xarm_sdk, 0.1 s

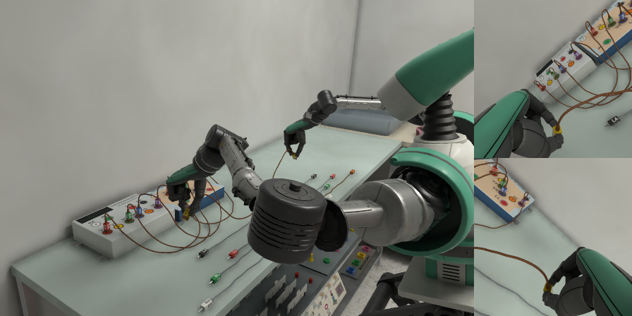R 543 -267 973, 0 -9 -100, 100 -1 0, 1, tips 15 36 124, 16 58 126, 6 45 63, -10 43 56, -22 42 51. L 544 289 977, 0 9 -100, -100 -1 -1, 2, tips 15 -35 124, 16 -60 125, 7 -44 67, -10 -42 59, -21 -41 54. Base. Camera -40 919 1419, 54 -77 -34, -82 -58 2
right.set_servo_cartesian([543.2, -266.7, 972.7, 180.0, 4.9, 89.6])
right.set_gripper_position(12)
right.move_thumb(15.1, 35.6, 124.2)
right.move_index(15.8, 58.5, 125.5)
right.move_middle(6.1, 45.4, 62.8)
right.move_ring(-10.5, 42.5, 56.1)
right.move_little(-22.0, 41.9, 50.7)
left.set_servo_cartesian([543.7, 288.9, 976.7, -179.7, 5.0, -89.2])
left.set_gripper_position(16)
left.move_thumb(15.0, -35.1, 124.2)
left.move_index(15.6, -59.7, 125.4)
left.move_middle(6.6, -44.2, 66.9)
left.move_ring(-9.8, -41.8, 59.0)
left.move_little(-21.4, -40.6, 53.8)
base.move(0.0, 0.0, 0.0)

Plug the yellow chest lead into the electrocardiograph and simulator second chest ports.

right.set_servo_cartesian([543.3, -266.9, 972.5, 180.0, 5.0, 89.6])
right.set_gripper_position(0)
right.move_thumb(16.2, 47.2, 120.5)
right.move_index(17.7, 47.3, 121.6)
right.move_middle(6.0, 44.9, 63.0)
right.move_ring(-10.2, 42.4, 55.9)
right.move_little(-21.5, 41.7, 51.2)
left.set_servo_cartesian([543.7, 288.8, 976.6, -179.7, 5.1, -89.2])
left.set_gripper_position(1)
left.move_thumb(15.7, -39.8, 122.9)
left.move_index(16.7, -55.3, 124.2)
left.move_middle(6.5, -44.2, 66.2)
left.move_ring(-9.9, -41.7, 59.2)
left.move_little(-21.0, -40.6, 53.8)
base.move(0.1, 0.1, 0.0)
